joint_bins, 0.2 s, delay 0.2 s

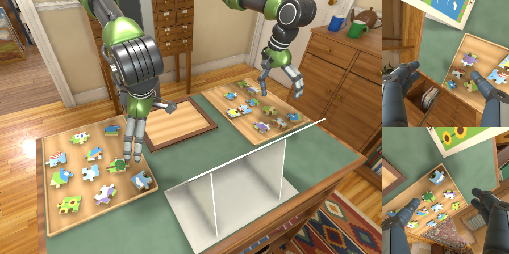R joints -3 49 25 7 -101 34, 661 -214 178, 12 -25 -96, 87 -44 22, 99, tips 0 -59 146, 12 58 147, -12 58 147. L joints 4 32 57 4 -105 11, 676 269 192, 41 10 -91, -87 -24 -42, 99, tips 0 59 146, 12 -57 147, -12 -57 147. Torso joints 816. Base. Camera 1061 -284 585, -64 36 -68, 48 88 2

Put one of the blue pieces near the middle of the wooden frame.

141 115 143 130 154 186 147 128 134 128 128 125 128 128 125 128 138 119 134 141 127 149 133 128 123 128 128 133 128 128 133 128 128 128 128 128
